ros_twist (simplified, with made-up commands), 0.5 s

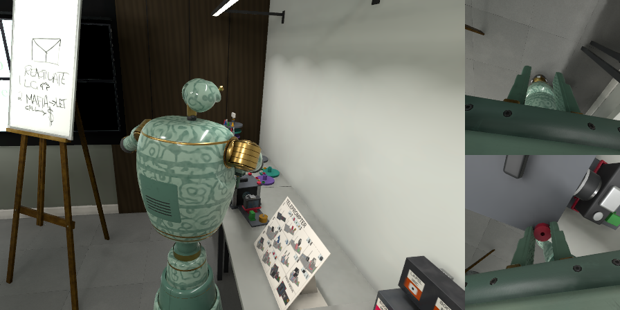R 516 43 156, 0 0 -100, -5 -100 0, 24. L 428 606 184, 0 0 -100, 69 -73 0, 35. Base. Camera -870 -686 919, 82 45 -35, 49 -87 4

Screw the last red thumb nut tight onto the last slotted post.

right_twist: {linear: {x: 0.001, y: 0.001, z: 0.000}, angular: {x: 0.00, y: 0.00, z: -1.49}}
right_gripper: {position: 0.013}
left_twist: {linear: {x: 0.000, y: 0.000, z: 0.000}, angular: {x: 0.00, y: 0.00, z: 0.00}}
left_gripper: {position: 0.035}
cmd_vel: {linear: {x: 0.000, y: 0.000}, angular: {z: 0.000}}
